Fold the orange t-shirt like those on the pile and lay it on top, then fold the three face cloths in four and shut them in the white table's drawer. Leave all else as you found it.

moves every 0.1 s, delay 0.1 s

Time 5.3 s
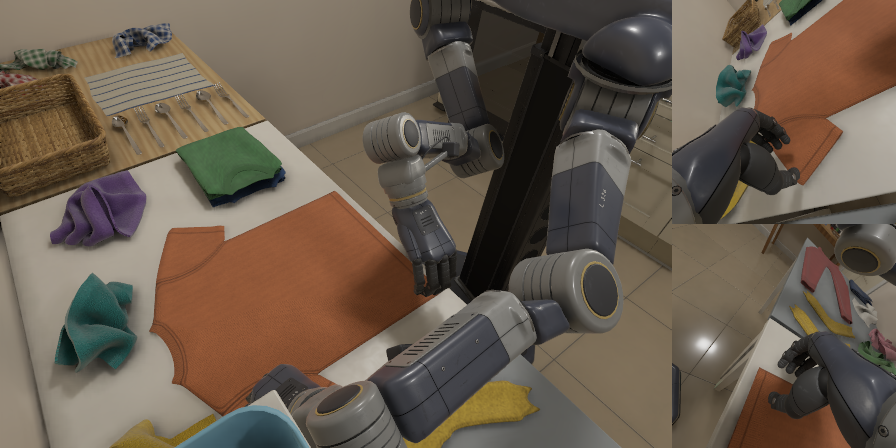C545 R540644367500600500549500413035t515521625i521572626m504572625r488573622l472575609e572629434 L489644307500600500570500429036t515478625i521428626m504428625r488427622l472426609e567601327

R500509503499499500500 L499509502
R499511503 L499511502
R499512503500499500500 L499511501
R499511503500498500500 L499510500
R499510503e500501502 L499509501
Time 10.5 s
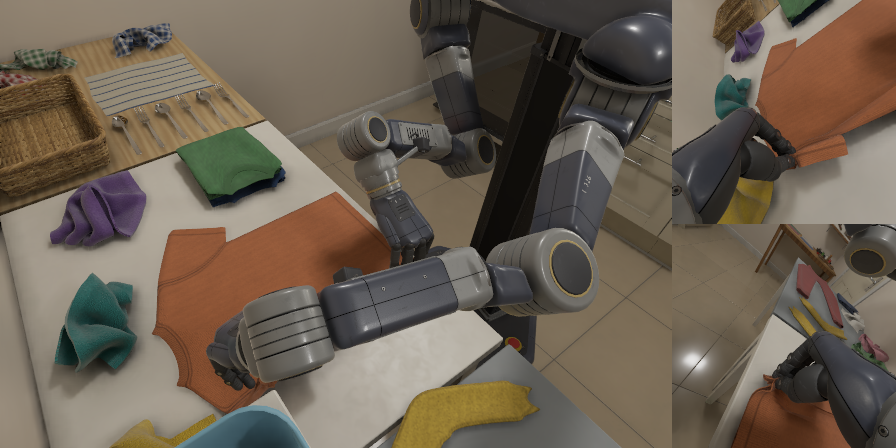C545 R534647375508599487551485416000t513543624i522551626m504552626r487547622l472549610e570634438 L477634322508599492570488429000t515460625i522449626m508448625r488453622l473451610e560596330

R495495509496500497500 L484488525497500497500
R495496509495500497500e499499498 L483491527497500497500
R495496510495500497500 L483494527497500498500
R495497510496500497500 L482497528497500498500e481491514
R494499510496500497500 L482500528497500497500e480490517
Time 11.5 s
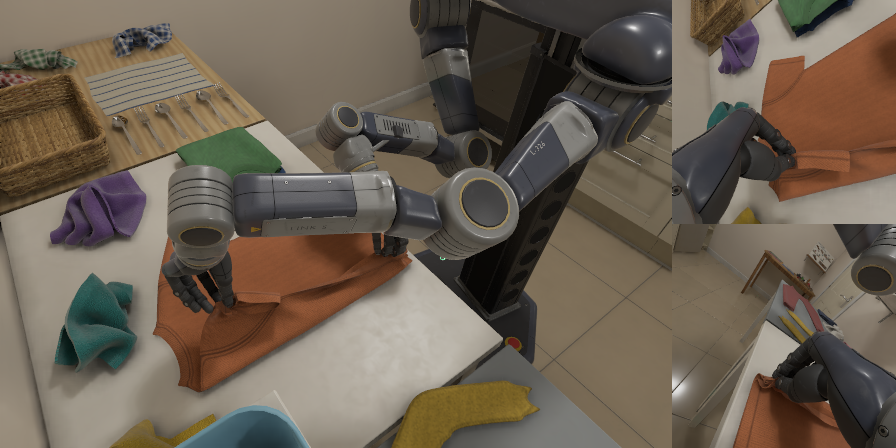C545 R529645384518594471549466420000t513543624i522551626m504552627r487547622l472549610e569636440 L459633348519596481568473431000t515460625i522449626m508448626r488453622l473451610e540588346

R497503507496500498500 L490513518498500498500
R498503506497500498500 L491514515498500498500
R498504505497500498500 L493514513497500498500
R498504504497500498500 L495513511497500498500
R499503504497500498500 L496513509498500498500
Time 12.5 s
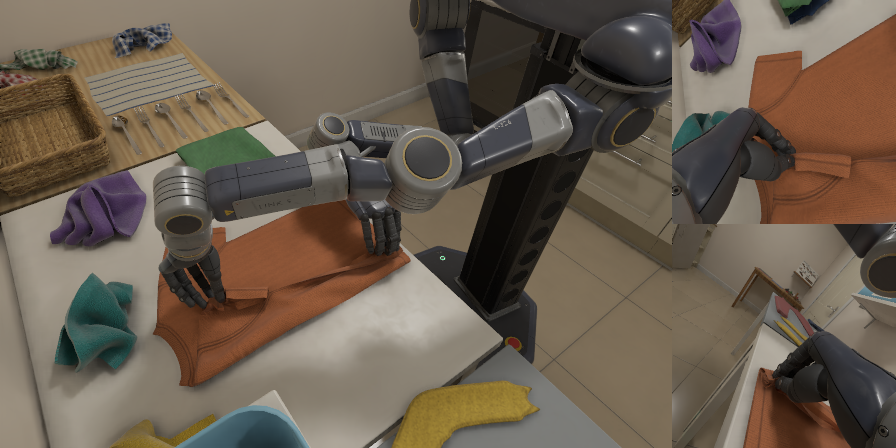C545 R526648388524589461546454424000t513543624i522551626m504552627r487547622l472549610e567640445 L452646359525593474566464434000t515460625i522449626m508448626r488453622l473451610e529587365

hold
hold
hold
R501499501
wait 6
R499500503502500502500t508540476i496475487m501486492r500502500l500501500 L501501503502500502500t506458475i496525487m497512493r500499500l499499500
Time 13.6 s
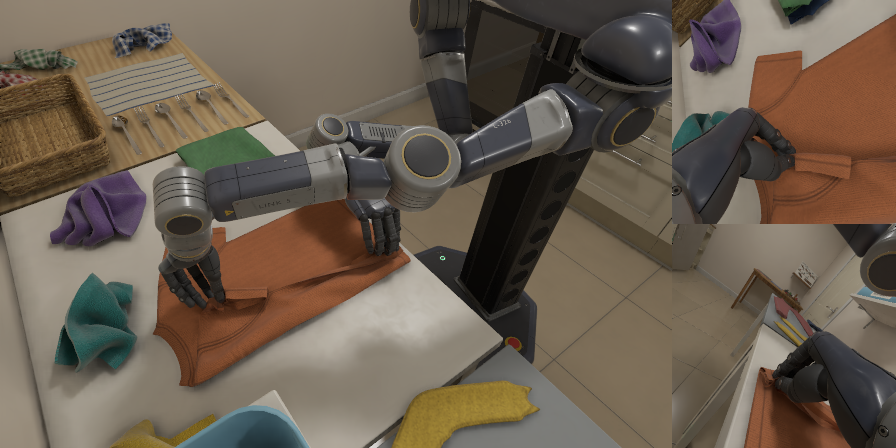C545 R526649388525588460546453424000t513543624i522551626m504552627r487547622l472549610e567641445 L452646359525593474566464434000t515460625i522449626m508448626r488453622l473451610e529587366

R498500505505500504500t505520490i498492496m500497496r499509501l499506500 L500501505504500504500t503477489i498507497m497502497r499491501l498492501
R498501505507500505500t502493499i499509499m500511498r499516501l498520501 L499501506505500505500t501504498i499491499m498488499r500484501l498484501
R498500505507500504500t501480501i499517500m499515499r500519500l500520500 L498501507505500505500t502517500i499483500m501487499r500481501l500481500
R497500506507500504500t503477501i499517499m500515499r501513500 L498500507505500505500t502521501i499481499m501484500r501489499l501488499
R497500506508500505500t501482501m500509500r501509499l501507499 L498500507505500505500i500487500m500490501r500492499l501494499
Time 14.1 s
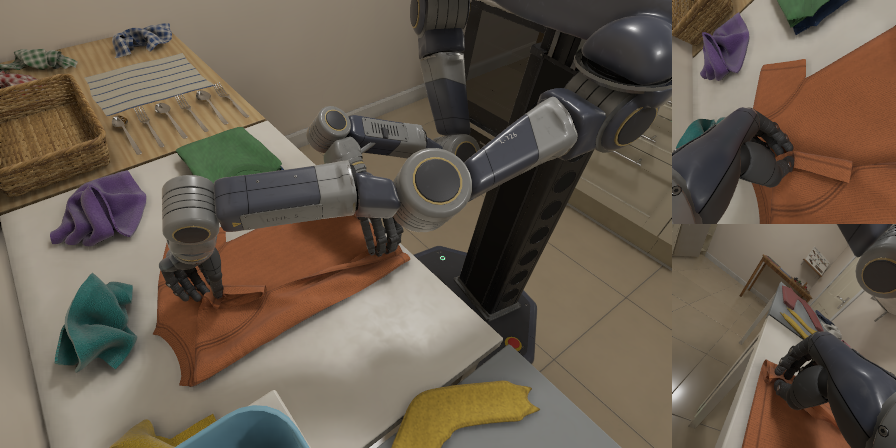C545 R525649390519593470549464420014t515534624i521563626m504564625r487564622l471567610e565641445 L450647362518597481568474431014t515466623i521438626m504437624r487436623l471434610e532591360

R497500506508500505500t500494500i500504499m500503500l501503499 L498501507505500505500t500506501i500496500m500495501r500496499l501495499
R497500506508500505500t500500501i500499500 L498501507505500506500t500500501i500501500
R496500506508500505500t500502500 L497500508506500506500i500502500m500501500
R496499506508500505500e489503503 L497499508506500506500
R496499507508500505500t500501500e481510512 L497500508506500506500
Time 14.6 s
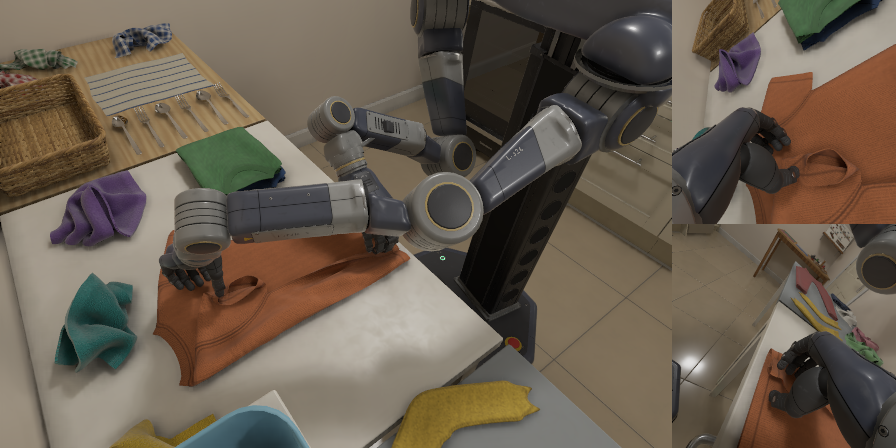C545 R522650393510598485551482416030t515524624i521569625m504570625r488570621l473572609e563641444 L447648366508599492570489429031t515476625i521430626m504430625r487430622l473428609e535597356

R496500508508500505500e476512517 L498500508506500506500
R496500508506500504500e477511517 L497499509505500505500
R496500508503500502500e480508515 L497498509504500504500
R495500509502500501500e482507514 L497499509503500503500
R495500509501500501500e483505513 L496499508503500503500
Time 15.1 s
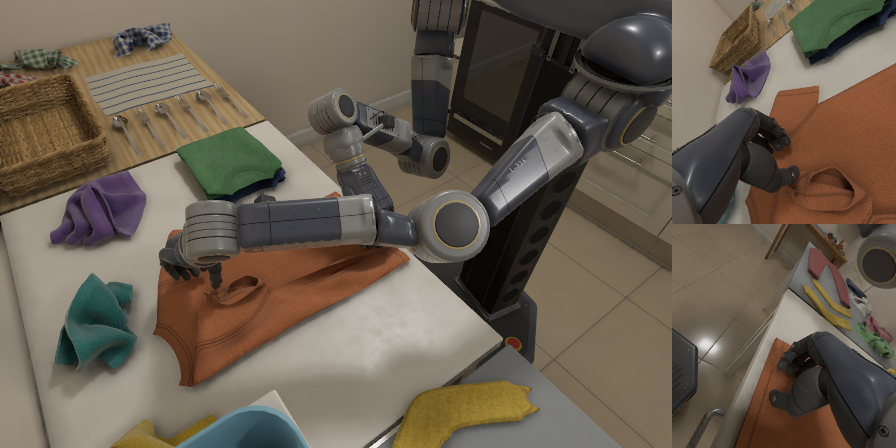C545 R519650398503600496552495415030t515524625i521569625m504570625r488570621l473572609e552646452 L445648371498600501570502429030t515476625i521431626m504431625r487430622l473428609e538602354

R495500509501500501500e484504513 L496498509503500503500e500500501
R495499508502500501500e484503511 L497498509503500504500
R496499508502500501500e485502510 L498498509503500504500
R496499508502500501500e487502510 L498497508503500503500
R496496507e486501510 L498495508503499502500
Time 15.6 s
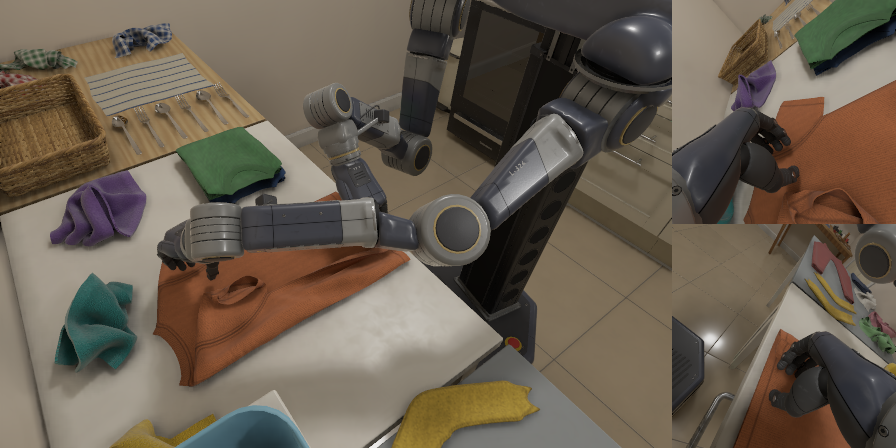C545 R516650402501600500552499415030t515524625i521569625m504570625r488570621l473572609e543648459 L442648375492599507570510429030t515476625i521431626m504431625r487430622l473428609e539604354

R496492507500501500500e483500510 L498492509502499502500
R496488507e479499511 L499489508501499502500
R497485506500501500500e476497511 L500485507502499502500
R497483506500501500500e474494511 L500483507502499502500
R497482506500501500500e473493510 L500482508501499501500
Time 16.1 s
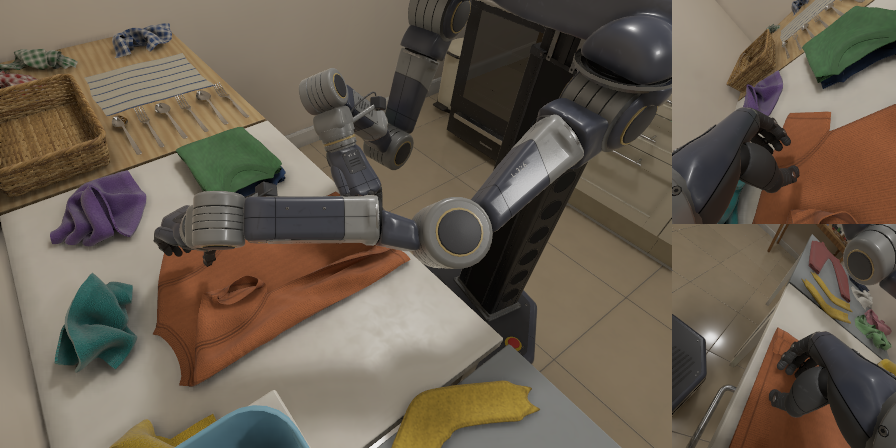C545 R514644406500600500551500414030t515524625i521569625m504570625r488570621l473572609e533648465 L441642379488599511570516431030t515476625i521431626m504431625r487430622l473428609e540604353

R497480505e473491509 L500482508501499501500
R498481505500501500500e476491507 L501483507501499501500
R499489503e486494504 L501489504501499501500
L501496501
hold
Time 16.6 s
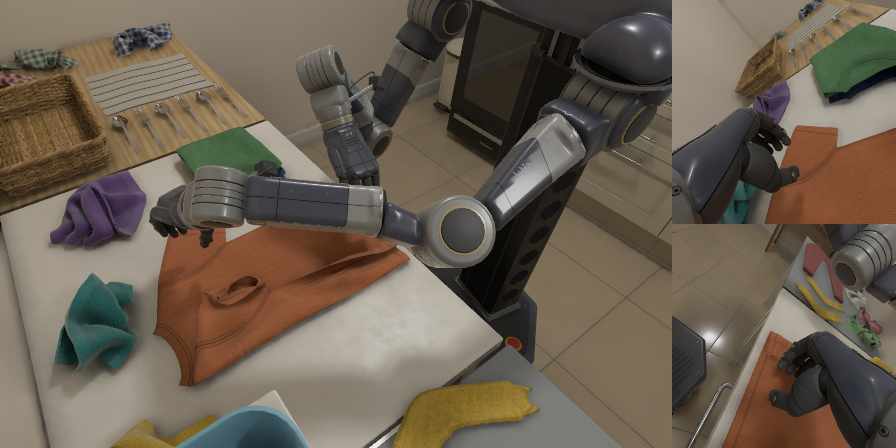C545 R512636408500600500549500413030t515524625i521569625m504570625r488570621l473572609e521644470 L441635383487598512571518432030t515476625i521431626m504431625r487430622l473428609e540602352

hold
hold
R501499501
R503499497 L506499494
R506500489501500501500e492496499 L514500483499501499500
R508501483502500502500e487493499 L519502476498502498500
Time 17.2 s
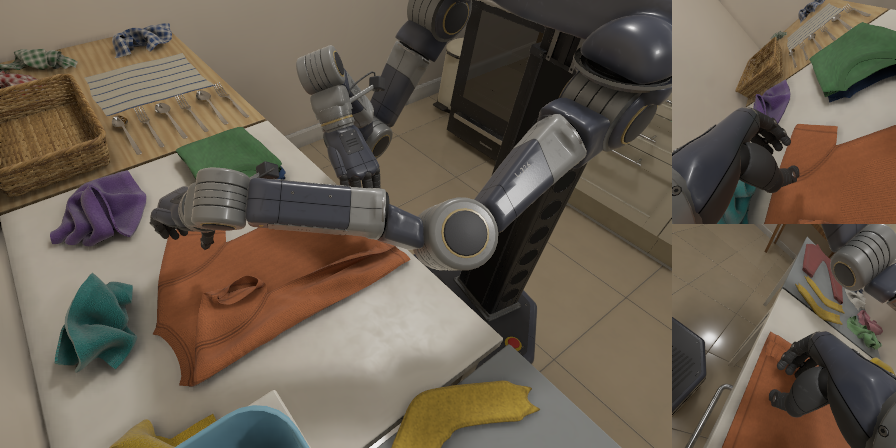C545 R513636407500600500549500413030t515524625i521569625m504570625r488570621l473572609e521644469 L442634380487598512571518432030t515476625i521431626m504431625r487430622l473428609e540603351

R508501483503500502500e487492498 L520503475
R508501484e488491497 L519503476499501498500
R508502485502500501500e489491498 L518503477498502498500
R508504486502501501500e491492496 L517503479498502498500
R507504487502501502500 L517504480498502498500
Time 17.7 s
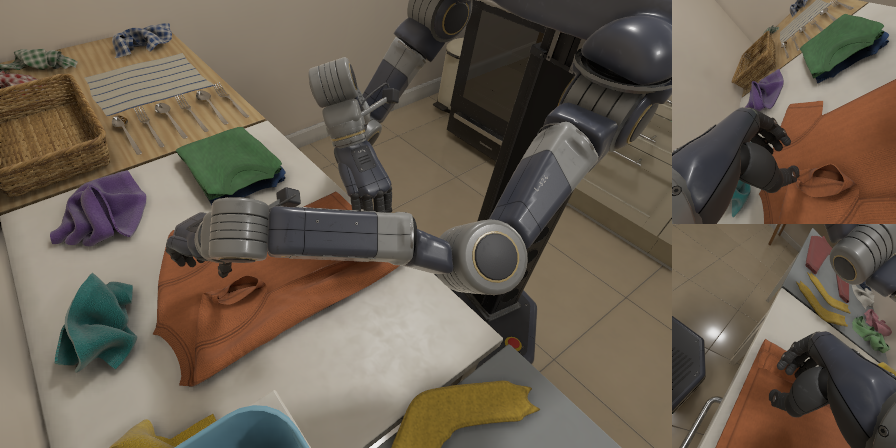C545 R517637397497600506549506413030t515524625i521569625m504570625r488570621l473572609e514639468 L452636366490599509570514429030t515476625i521431626m504431625r487430622l473428609e547605343

R506504487502500502500 L516505482
R506504488502500501500 L514505483498501498500
R506505490502500501500 L513506485498502498500
R505505491502500502500 L511506488498502498500
R504505492502500502500 L510506491498501498500
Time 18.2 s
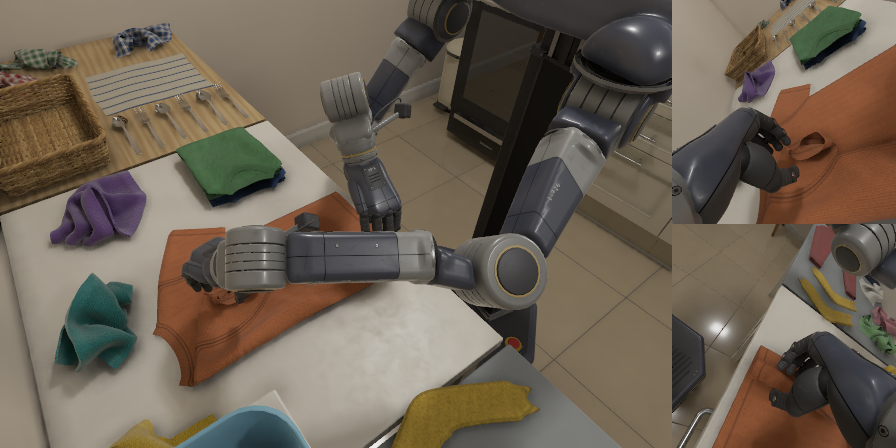C545 R520640391495599510549512413030t515524625i521569625m504570625r488570621l473572609e513637464 L460640356494600506568509427030t515476625i521431626m504431625r487430622l473428609e553607339

R504506494502500501500 L509507493498501498500
R503508495502500501500 L508510494498502498500
R503511495502500501500 L508513494498502498500
R503513495502500501500 L508514495498502499500
R502513495502500501500 L508514496498502499500e503502498
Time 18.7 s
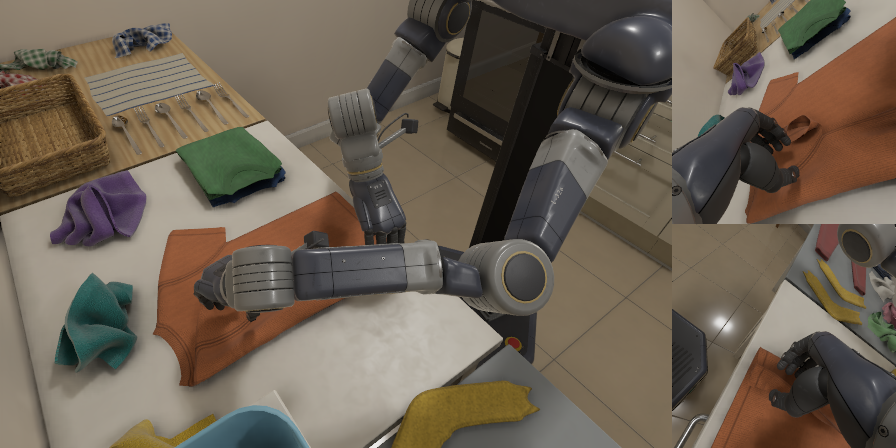C545 R521645387492599515548517414030t515524625i521569625m504570625r488570621l473572609e513636461 L464646352497600503566504425030t515476625i521431626m504431625r487430622l473428609e555608338

R501511496502500502500 L506511498498502499500
R502509498 L504509499498501498500
R501506500501500501500 L502506501499501499500
R500502502 L500503503
R499500505 L498500506
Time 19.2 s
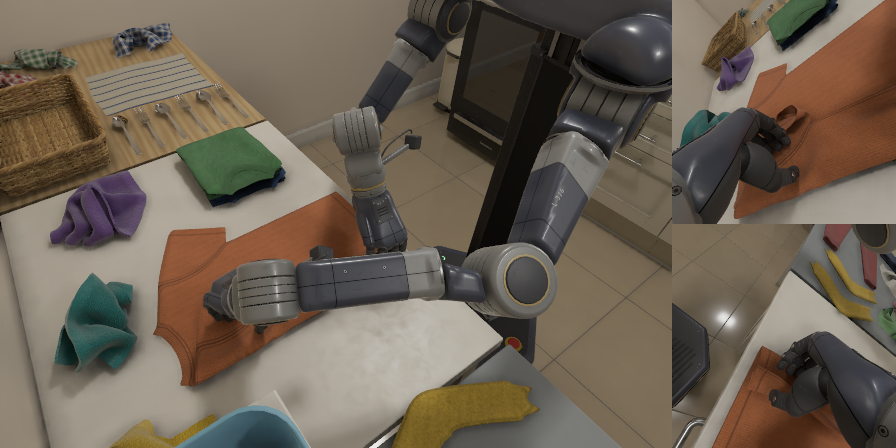C545 R522650385490598518548521415030t515524625i521569625m504570625r488570621l473572609e514636461 L466651351499600501564501423030t515476625i521431626m504431625r487430622l473428609e556609338

R499500508 L495499510t499500499
R498500511 L493499515
R497500514 L491499517501500501500
R496499515 L490499519
R496499515 L490500519
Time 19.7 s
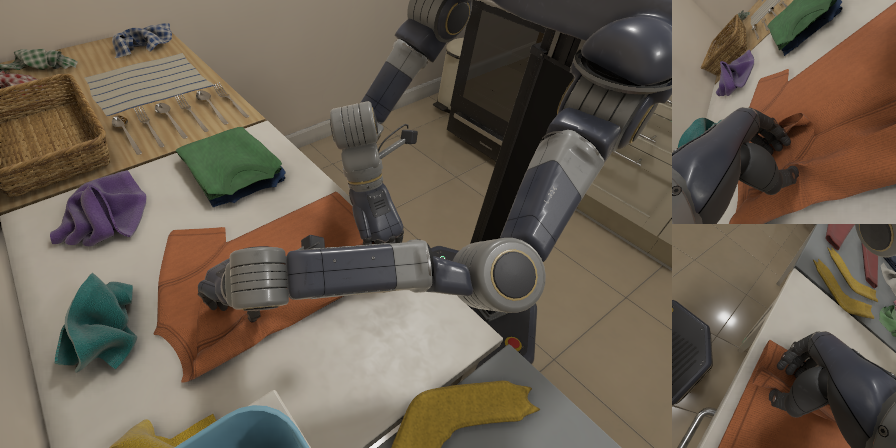C545 R520650390490598518548520415030t515524625i521569625m504570625r488570621l473572609e515638464 L463651357499600502563502423031t515476624i521431626m504431625r487430622l473428609e553610340

R496500515 L490499519501500501500
R497500514 L491499518
R497499513 L492500517t501499501
R496499512 L492500516
R495500512500501500500 L491499516500500501500
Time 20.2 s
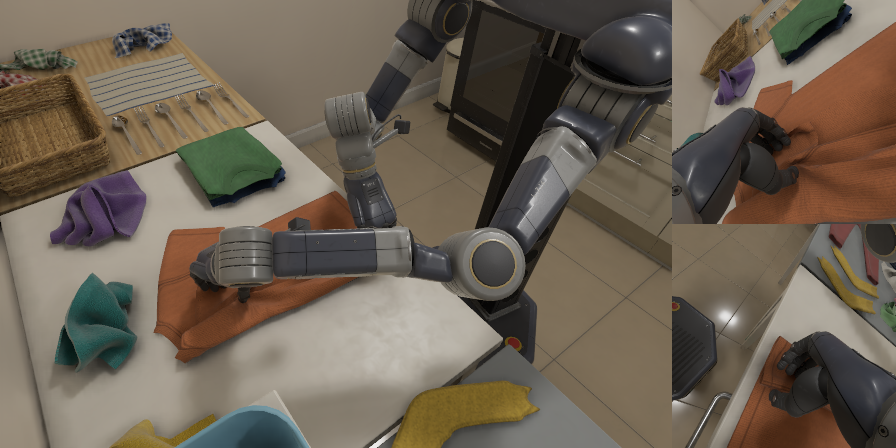C545 R518650398490598518548520415030t515524625i521569625m504570625r488570621l473572609e516641469 L457651367498600503563503423031t515476624i521431626m504431625r487430622l473428609e549610345

R496500513 L491499516t500499500e491495507
R496500513 L492500516
R496500512500501500500 L492500516501500501500
R496499511 L493500515
R497500510501501500500 L494500514t500500499
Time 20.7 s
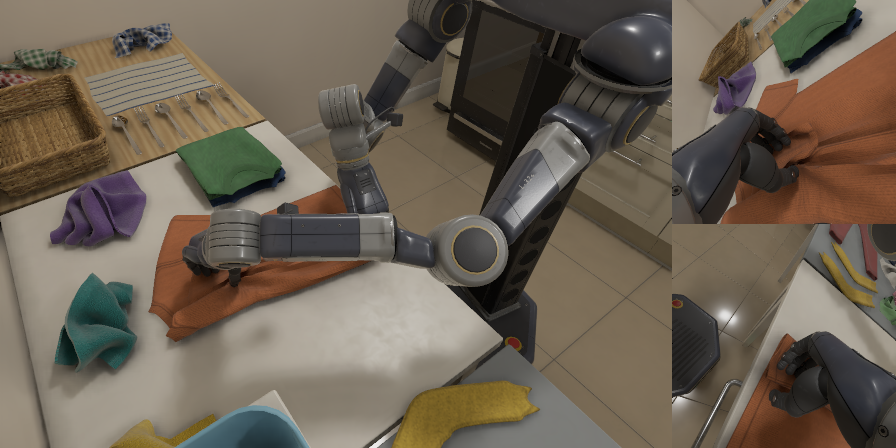C545 R515650404491598518546520414030t515524625i521569625m504570625r488570621l473572609e517643473 L452652375497600504563505423030t515476625i521431626m504431625r487430622l473428609e544608349

R497500509500502500500 L495499512
R497499507499502500500 L496499510501499501500t500499499
R497496506498503500500 L497497508
R497493505497505499500 L498493508502498502500
R497489505497507498500 L498487507502497502500
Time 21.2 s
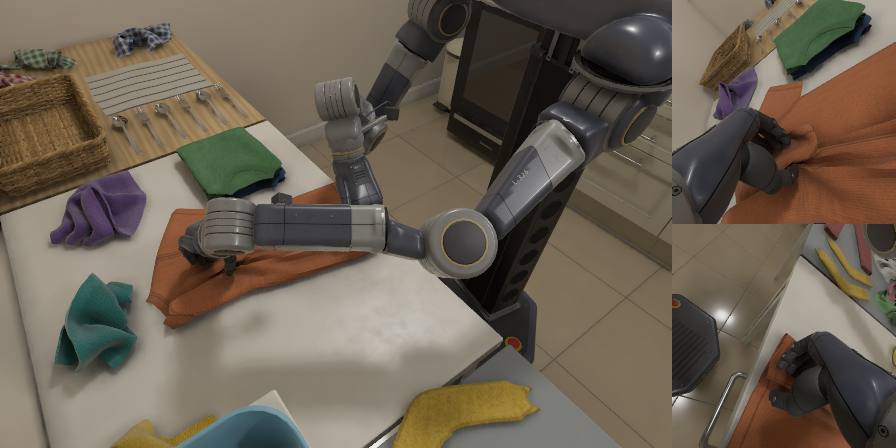C545 R513649408492598516542518411030t515524625i521569625m504570625r488570621l473572609e519644476 L449651381496600505564506424030t515476624i521431626m504431625r487430622l473428609e542608352

R497484504496507498500 L499483506502497502500
R496480503496507499500 L499479505502498502500t500500501
R495478503496507499500e489493500 L500477504502498502500
R495477501496507499500e484490502 L500474504502497502500
R495475500496507499500e481487502 L500473504502497502500
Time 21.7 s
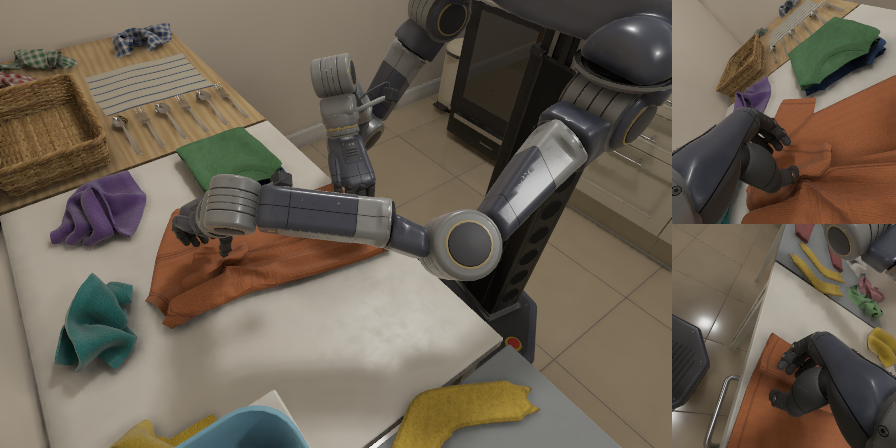C545 R511640409497599509530510405030t515524625i521569625m504570625r488570621l473572609e517643477 L448640383492599509568512427030t515476625i521431626m504431625r487430622l473428609e543607350

R497481500498505499500e485489502 L501479503
R499491501499502499500e493494501 L501490501
hold
hold
hold
hold
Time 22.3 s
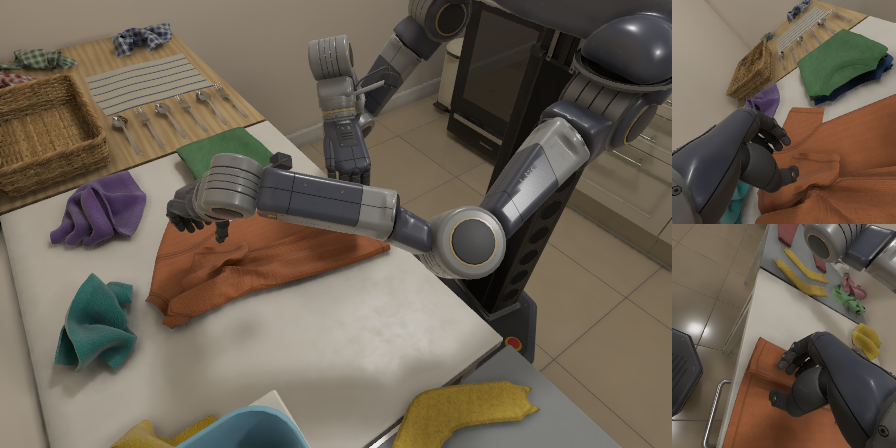C545 R510633409499600507525507403030t515524625i521569625m504570625r488570621l473572609e511639478 L448634384490599510569514429030t515475625i521431626m504431625r487430622l473428609e543604349

R501497500 L502497501e500496499
R501491500e499491500 L502491501e500489499
R501483501e499483500 L501482500e499482500
R501477501e498478499 L501476500e499478501
R501475501e497477498 L501474501e498477501
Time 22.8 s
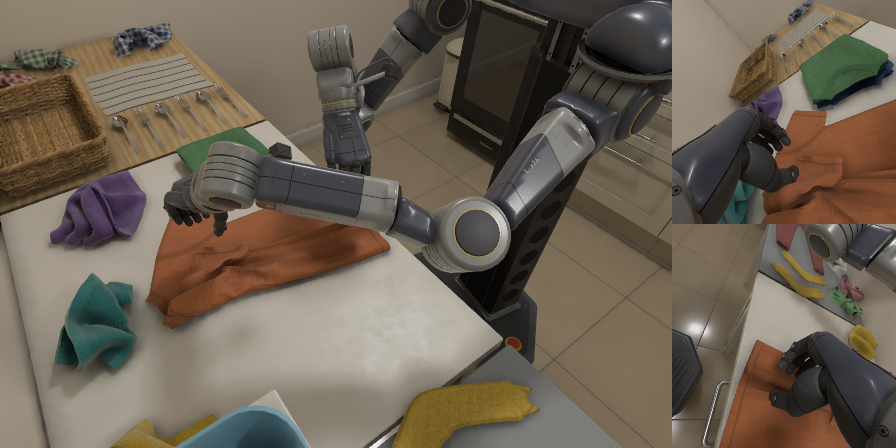C545 R510628409499600507525507403030t515524625i521569625m504570625r488570621l473572609e511635477 L448628384490599510569514429030t515475625i521431626m504431625r487430622l473428609e543600348

R501477500e498479498 L501477501e499479501
R501481500e501481500 L501482501e499481501
R501488500e504485503 L501489500e500485502
hold
R501500501
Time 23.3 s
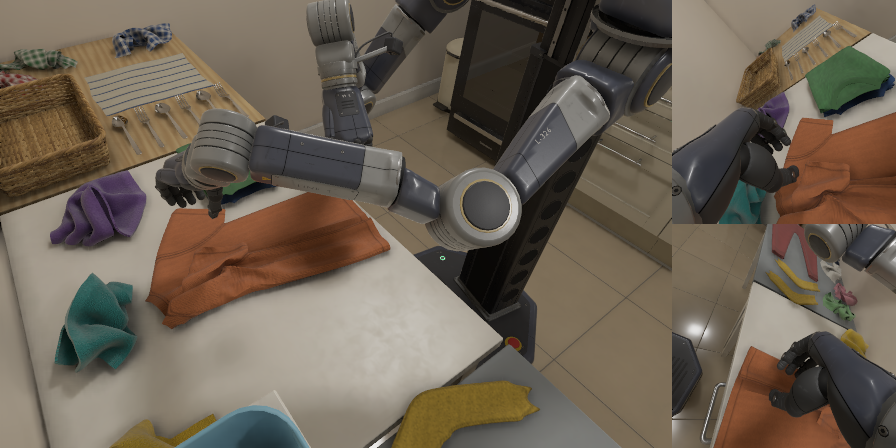C545 R510618409499600507525507403030t515524625i521569625m504570625r488570621l473572609e511624477 L448618384490599510569514429030t515475625i521431626m504431625r487430622l473428609e543589348

hold
hold
hold
B503499504
B512497515
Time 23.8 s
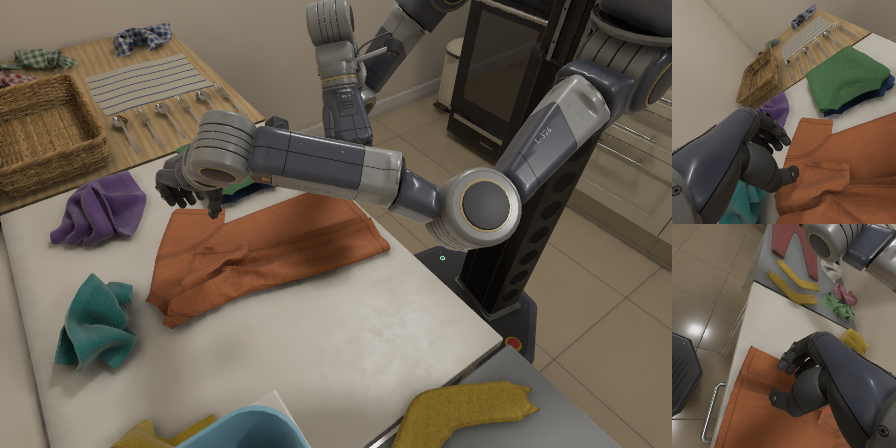C545 R510619409499600507525507403030t515524625i521569625m504570625r488570621l473572609e511624478 L448619384490599510569514429030t515475625i521431626m504431625r487430622l473428609e543589348

B525495531
B536493544
L497502498 B539492548
B535493543
B525495531
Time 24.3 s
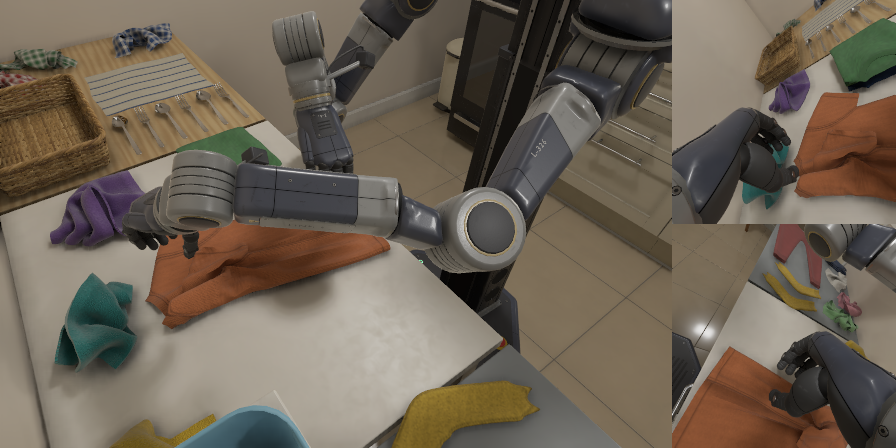C545 R499619393498600507538507408030t515524625i521569625m504570625r488570621l473572609e494624464 L441619360489599508578514439030t515475625i521431626m504431625r487430622l473428609e541589339

B511498514
hold
hold
hold
hold
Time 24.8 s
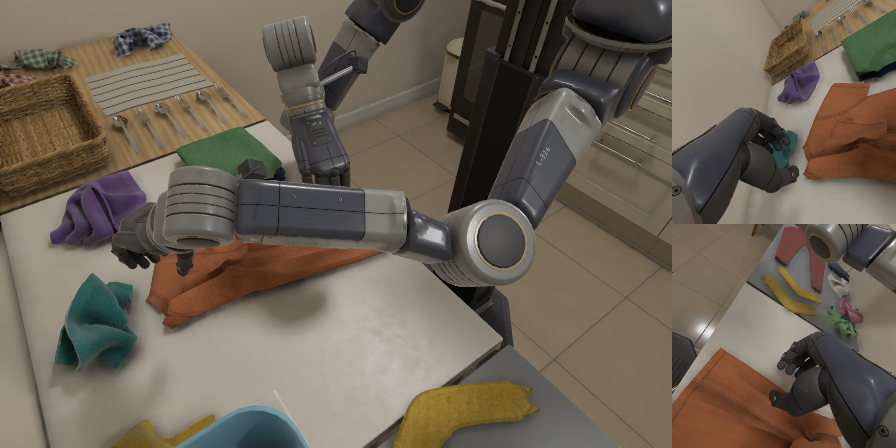C545 R499618389497600506542507409030t515524625i521569625m504570625r488570621l473572609e487624456 L442618354488599508580514442030t515475625i521431626m504431625r487430622l473428609e542589334

hold
hold
hold
hold
hold
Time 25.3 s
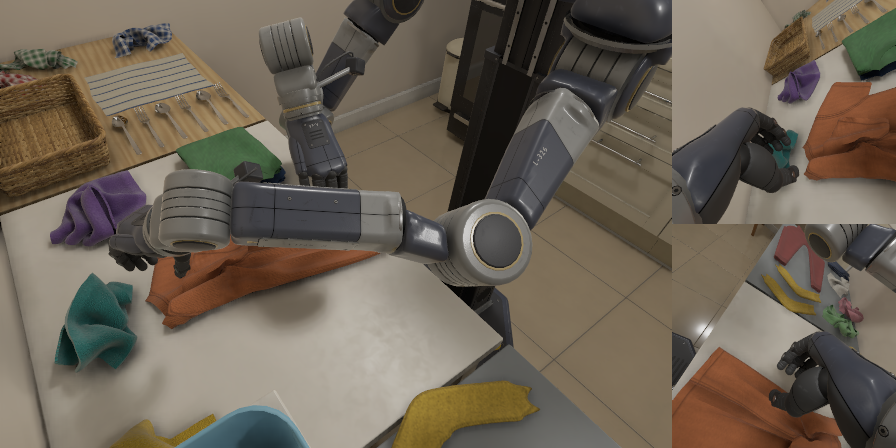C545 R498618389497600506542507409030t515524625i521569625m504570625r488570621l473572609e487624456 L441618353489599508580514442030t515475625i521431626m504431625r487430622l473428609e541589335

R504504502501500500500 L500503502500501500500
R508508503502500501500e500501506 L499507505499502499500
R512512504503500502500e498501509 L499510507499503499500
R515516505503500502500e498502510 L500513509498504499500
R518520506505500502500e500503510 L499516510498505498500
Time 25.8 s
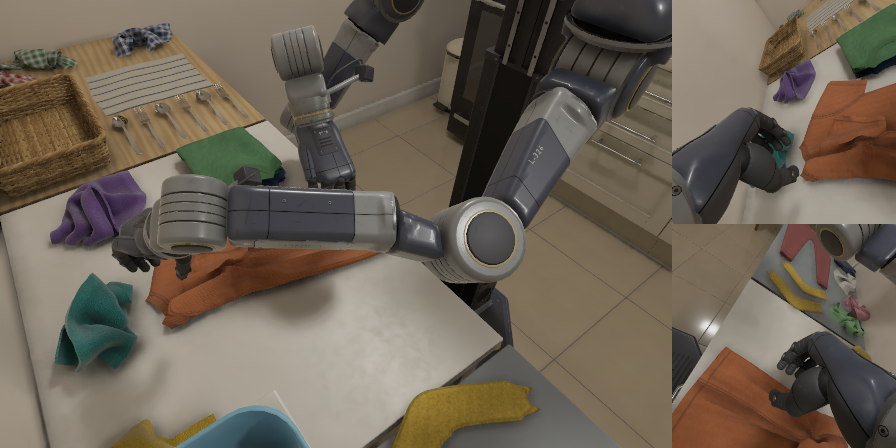C545 R502623390496599510541511410030t515524625i521569625m504570625r488570621l473572609e487625458 L441622355490599507579512439030t515475625i521431626m504431625r487430622l473428609e540589336

R519522507506500503500e505505507 L498518510498505497500
R520523507506500503500e510508504 L499520511498506497500
R520524507506500503500e511508503 L499521511497507498500
R519523506507500503500 L499521510497508498500
R516522505508500504500 L499520509497508497500
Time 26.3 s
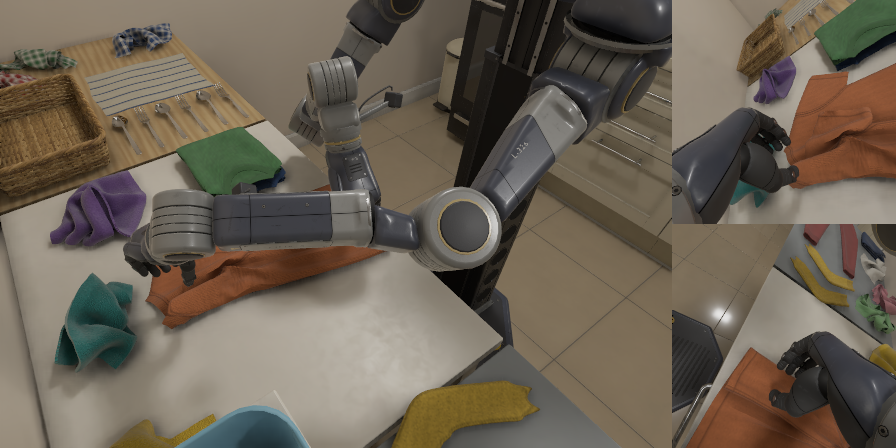C545 R511634394491598520541522411030t515524625i521569625m504570625r488570621l473572609e490628462 L440632360495600504572506431030t515475625i521431626m504431625r487430622l473428609e535590341

R511521503507500504500 L500519506498507497500
R507519501506500503500 L500518504498506498500
R505516501 L501516502
R503513501 L502514501499501500500
R502510501500500500500 L502513501
